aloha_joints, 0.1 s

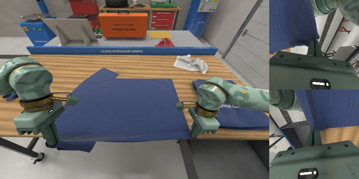R joints 84 60 -91 125 -126 108 -59, 345 -249 884, -24 0 -97, 97 0 -24, 4. L joints 99 66 -92 132 -111 122 -65, 288 262 975, -41 0 -91, -91 1 41, 2. Torso joints 296. Base. Head 0 46. Camera 164 0 1333, 70 0 -72, 0 -100 0
[1.722, 1.148, -1.603, 2.305, -1.935, 2.122, -1.126, 0.02, 1.465, 1.047, -1.580, 2.183, -2.204, 1.888, -1.038, 0.03, 0.296, 0.000, 0.000, 0.000, 0.000, 0.799]

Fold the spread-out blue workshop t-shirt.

[1.758, 1.096, -1.613, 2.192, -1.943, 2.168, -1.209, 0.01, 1.484, 1.013, -1.584, 2.107, -2.170, 1.917, -1.094, 0.02, 0.296, 0.000, 0.000, 0.000, 0.000, 0.799]
